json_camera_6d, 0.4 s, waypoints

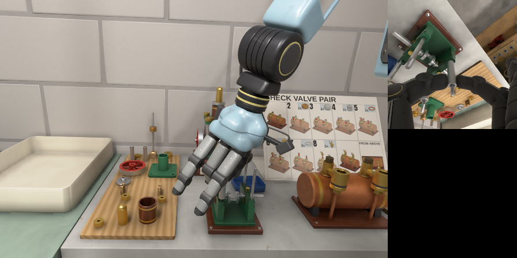R 60 114 511, -26 89 38, -67 12 -73, 9, tips 0 -18 157, 30 99 175, 0 14 160, -30 101 174. Base. Camera 376, 4 -96 -29
{"arm": {"position": [0.060, 0.114, 0.511], "rotation": [0.698, 0.445, -0.561, -0.668, 0.123, -0.734], "gripper": 0.009, "thumb": [0.000, -0.018, 0.157], "index": [0.030, 0.099, 0.175], "middle": [0.000, 0.014, 0.160], "ring": [-0.030, 0.101, 0.174]}, "base": [0.000, 0.000, 0.000]}

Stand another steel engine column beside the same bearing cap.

{"arm": {"position": [0.060, 0.120, 0.513], "rotation": [0.698, 0.447, -0.560, -0.668, 0.124, -0.734], "gripper": 0.012, "thumb": [0.000, -0.019, 0.157], "index": [0.030, 0.099, 0.175], "middle": [0.000, 0.015, 0.160], "ring": [-0.030, 0.101, 0.174]}, "base": [0.000, 0.000, 0.000]}
